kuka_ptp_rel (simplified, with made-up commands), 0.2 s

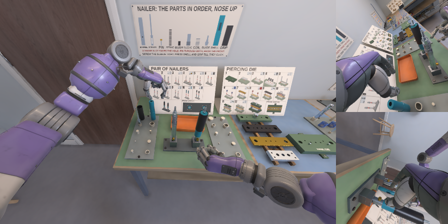R joints 97 69 -112 126 -99 -12 79, 434 -89 885, 87 37 -34, -39 92 0, 18, tips 15 24 124, 15 70 126, 6 44 74, -10 40 66. L joints 91 34 -40 79 82 -83 -35, 602 144 998, 5 -4 -100, -40 92 -6, 40, tips 15 -20 124, 24 -74 125, 6 -75 126, -10 -41 63. Torso joints 409. Base. Head 10 42. Camera 176 14 1296, 73 13 -67, 17 -99 0

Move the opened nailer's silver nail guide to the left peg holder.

R: PTP_REL {A1 0.04, A2 0.00, A3 -0.05, A4 -0.03, A5 -0.13, A6 -0.03, A7 0.15}
R: GRIP(17.8)
L: PTP_REL {A1 0.54, A2 -0.08, A3 -0.07, A4 8.26, A5 -0.38, A6 -1.95, A7 8.98}
L: GRIP(40.0)
